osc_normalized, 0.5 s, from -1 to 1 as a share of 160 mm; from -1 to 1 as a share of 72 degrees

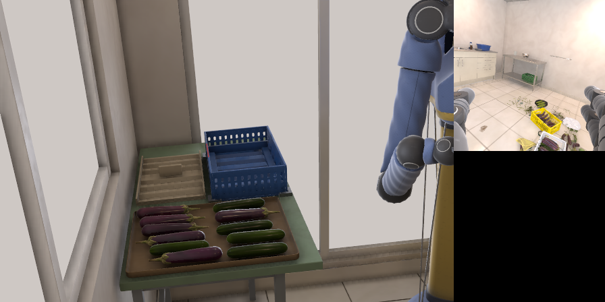R 720 40 1156, 58 81 -6, 81 -57 10, 152, tips 0 -91 177, 15 90 178, -15 90 178. Base. Camera 2005 -267 1765, -87 -31 -38, -31 95 -7

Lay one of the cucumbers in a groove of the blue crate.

[0.371, -0.550, 0.358, 0.028, -0.081, -0.186, -0.56, 0.000, 0.101, 0.001, 0.000, -0.130, 0.001, 0.000, -0.130, 0.001, 0.000, -0.001, -0.001]
